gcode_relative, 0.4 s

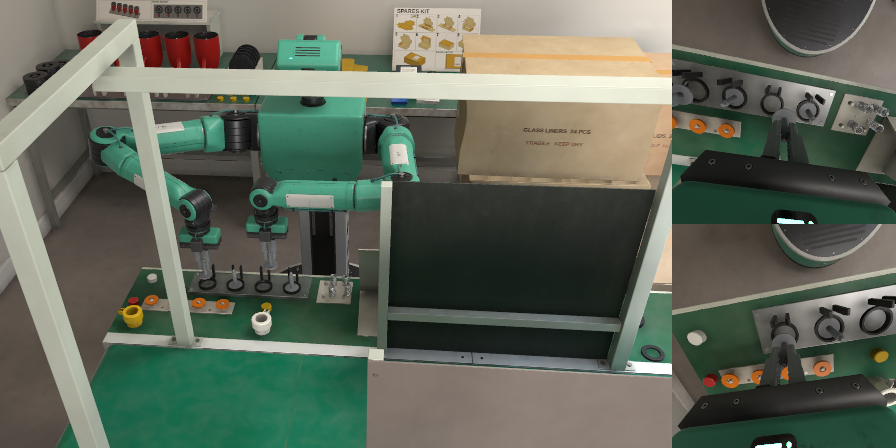R 469 -284 88, 1 -1 -100, -1 100 -1, 10. L 465 -86 132, 0 0 -100, -1 100 0, 10. Base. Camera 1988 273 1293, -82 -9 -56, -10 100 -2

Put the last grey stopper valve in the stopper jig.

T1 G91 G1 X-1.3 Y2.0 Z-22.8 A0.2 B-0.2 C-0.2 S0.5
T2 G91 G1 X0.0 Y0.0 Z0.0 A0.0 B0.0 C0.0 S0.5
